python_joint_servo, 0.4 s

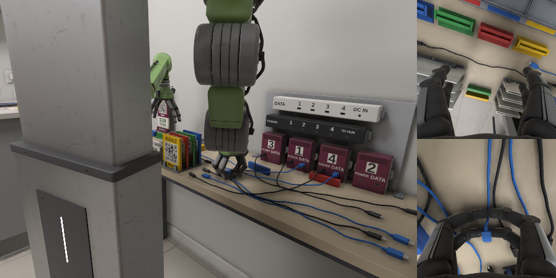R joints -20 -27 45 80 140 120 14, 382 -86 -2, 1 1 -100, -82 57 0, 0, tips 19 -4 130, 18 9 130, -18 12 128, -18 -14 129. L joints 17 41 -17 96 75 -165 149, 559 342 143, 2 1 -100, 1 -100 -1, 126, tips 18 74 147, 18 -74 147, -18 -74 147, -18 74 147. Torso joints 736. Base. Camera -404 -408 367, 85 45 -26, 47 -88 2
right.servo_j([-0.344, -0.475, 0.787, 1.394, 2.443, 2.086, 0.249])
right.gripper.move(0.000)
right.move_thumb(0.019, -0.004, 0.130)
right.move_index(0.018, 0.009, 0.130)
right.move_middle(-0.018, 0.012, 0.128)
right.move_ring(-0.018, -0.014, 0.129)
left.servo_j([0.291, 0.713, -0.305, 1.683, 1.308, -2.878, 2.602])
left.gripper.move(0.126)
left.move_thumb(0.018, 0.074, 0.147)
left.move_index(0.018, -0.074, 0.147)
left.move_middle(-0.018, -0.074, 0.147)
left.move_ring(-0.018, 0.074, 0.147)
torso.move(0.736)
base.move(0.000, 0.000, 0.000)

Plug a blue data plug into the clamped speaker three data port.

right.servo_j([-0.343, -0.483, 0.803, 1.401, 2.430, 2.107, 0.240])
right.move_thumb(0.019, 0.015, 0.113)
right.move_index(0.018, -0.021, 0.104)
right.move_middle(-0.018, -0.015, 0.107)
right.move_ring(-0.018, 0.016, 0.107)
left.servo_j([0.291, 0.713, -0.305, 1.682, 1.307, -2.877, 2.602])
